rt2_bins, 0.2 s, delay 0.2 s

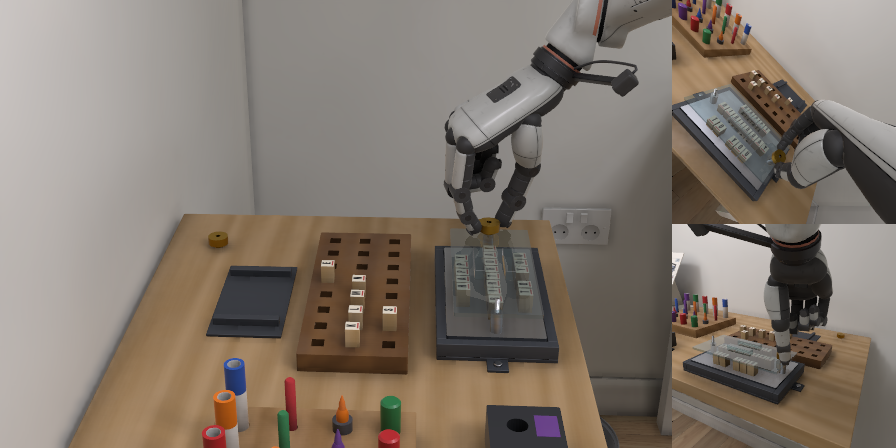R 276 -469 78, 1 -1 -100, 99 -11 1, 9, tips 15 45 177, 26 88 178, 9 63 101, -14 59 91, -30 57 82. Base. Camera 781 586 642, -25 -86 -44, -96 28 -2

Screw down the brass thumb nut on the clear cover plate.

0 128 128 128 128 128 128 227 127 121 129 128 134 129 128 128 128 128 128 128 128 128 128 128 128 128
